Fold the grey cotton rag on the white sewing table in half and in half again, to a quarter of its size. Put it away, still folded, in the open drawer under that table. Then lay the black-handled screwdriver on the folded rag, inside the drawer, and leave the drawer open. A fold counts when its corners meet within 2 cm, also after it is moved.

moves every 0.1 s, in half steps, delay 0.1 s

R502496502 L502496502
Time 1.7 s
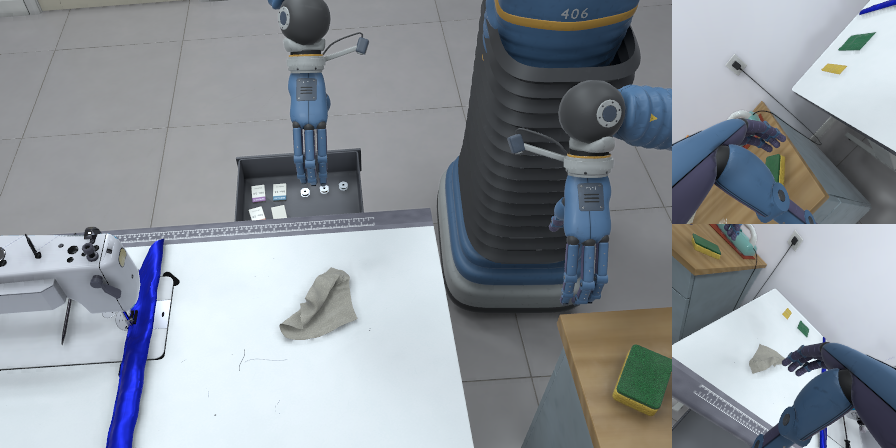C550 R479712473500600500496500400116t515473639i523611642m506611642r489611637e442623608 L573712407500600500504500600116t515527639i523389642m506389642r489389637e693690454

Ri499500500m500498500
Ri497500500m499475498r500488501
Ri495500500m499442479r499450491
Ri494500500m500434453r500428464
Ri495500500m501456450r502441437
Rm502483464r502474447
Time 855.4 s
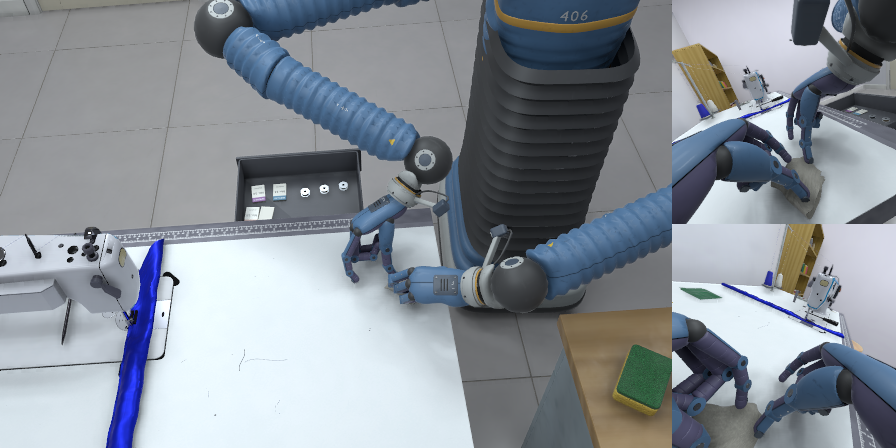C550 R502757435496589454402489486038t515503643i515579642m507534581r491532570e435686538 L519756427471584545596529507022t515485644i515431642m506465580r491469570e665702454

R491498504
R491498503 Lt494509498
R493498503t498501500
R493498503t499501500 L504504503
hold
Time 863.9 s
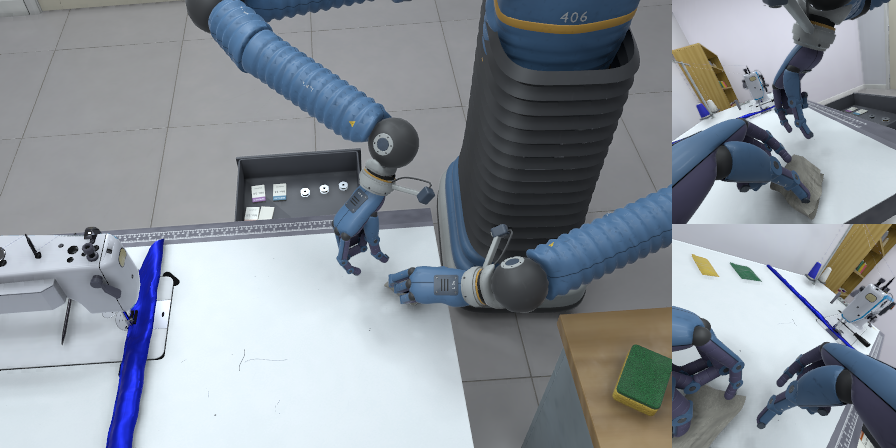C550 R500750437518597483410510457025t516512644i515569642m506536580r491532571e431679549 L519755427471584546596529507024t515487644i515431642m506466581r491469570e666702454

R509510485511528459500
R511512486509528461500
R508512487508524465500
R508506491507518473500 Lt495502499
R507504495505512483500
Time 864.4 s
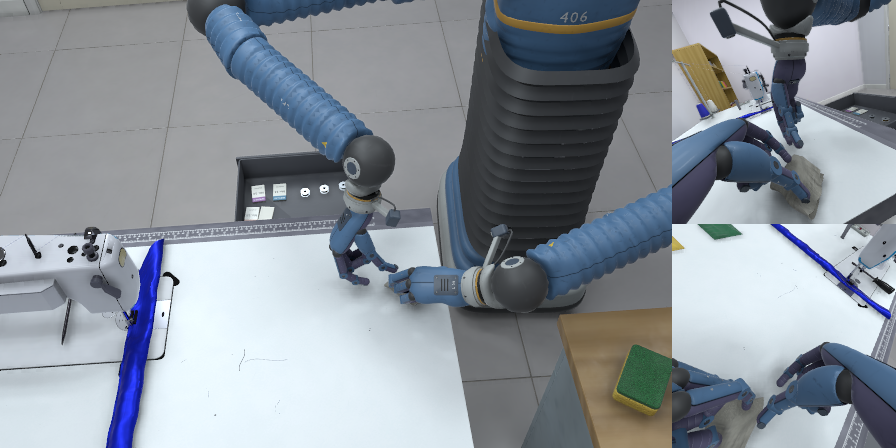C550 R503753433547587485412544481025t516512644i515569642m506536580r491532571e431681547 L519755427471584545596529507024t515487644i515431642m506466581r491469570e666702454

R504500499501506492500
hold
hold
hold
R506498501 Lt495502499
R512502502
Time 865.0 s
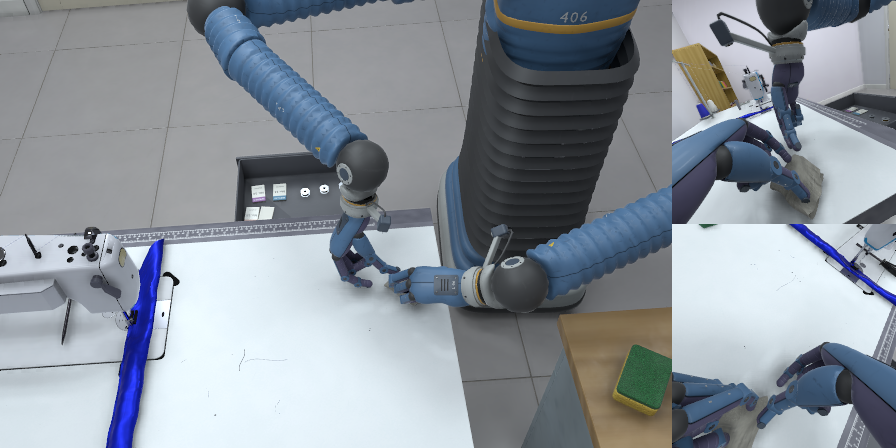C550 R504753432551584484414549485025t516512644i515569642m506536580r491532571e431681547 L519755427471584545596529507023t515486644i515431642m506466581r491469570e666702454

R516502501500500502500
R516502501
R516500503
R514498502e504494489
R514496502
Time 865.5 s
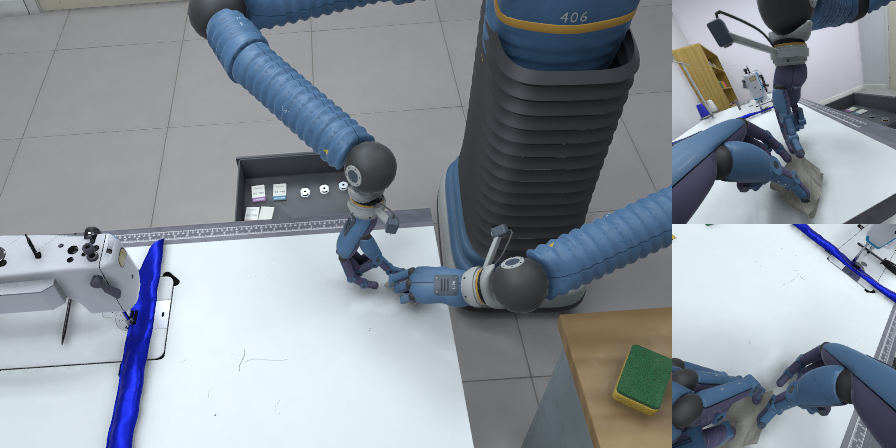C550 R507755432550585484414548485025t516512644i515569642m506536580r491532571e432681545 L519756427471584545596529507023t515486644i515431642m506465581r491469570e666702454

R516496501
R516498501
R516496501
R516496503
R514496502
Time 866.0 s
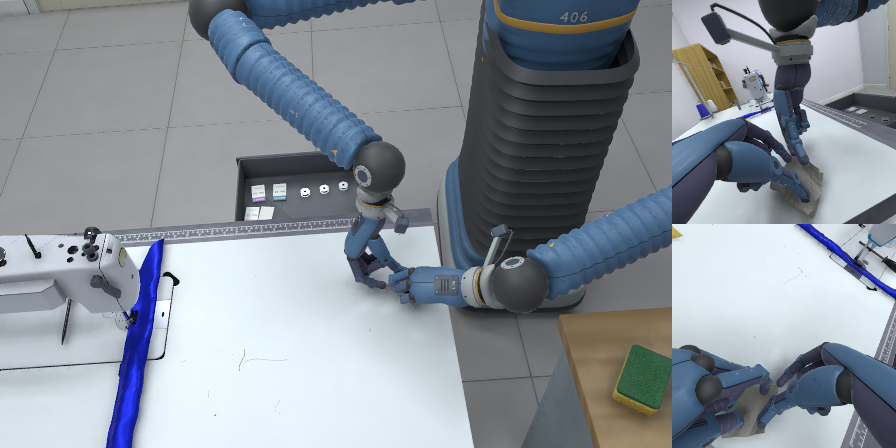C550 R511755432550585484414548485025t516512644i515569642m506536580r491532571e433680543 L519756427471584545596529507023t515486644i515431642m506465581r491469570e666702454

R514496502
R514496502500500498500
R512496502501500496500
R510496502501500496500
R510496502501500496500
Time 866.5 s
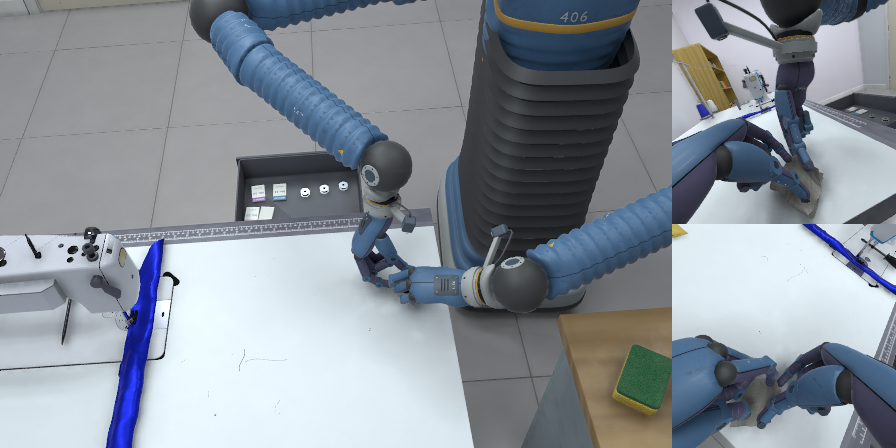C550 R514755432552584484414550485025t516512644i515569642m506536580r491532571e433680542 L519756427471584545596529507023t515486644i515431642m506465581r491469570e666702454

R510496500501500494500
R510496500501500494500
R510496502501500494500
hold
hold
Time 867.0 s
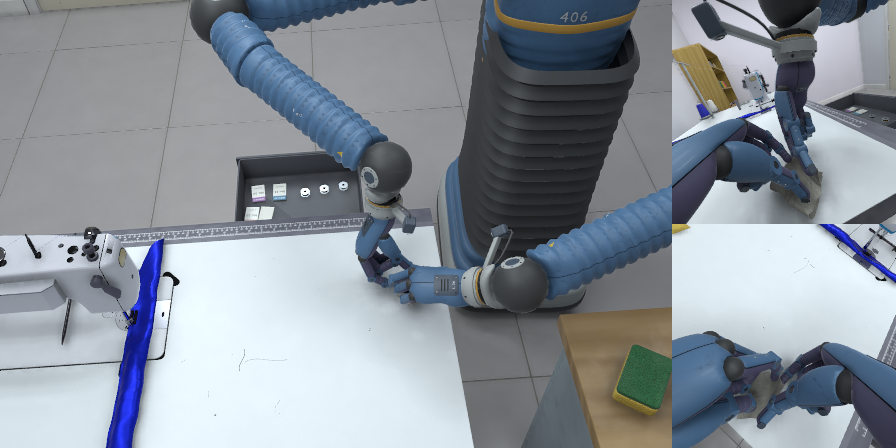C550 R517754432556582485417554486025t516512644i515569642m506536580r491532571e433681541 L519756427471584545596529507023t515486644i515431642m506465581r491469570e666702454

hold
Rt499504500i500496500
R500498500500500498500t499505500i500495500
R500498500499500496500t499505500i500495500
R500498500499500496500t499505500i500495500
R500498500501500496500t499505500i500495500
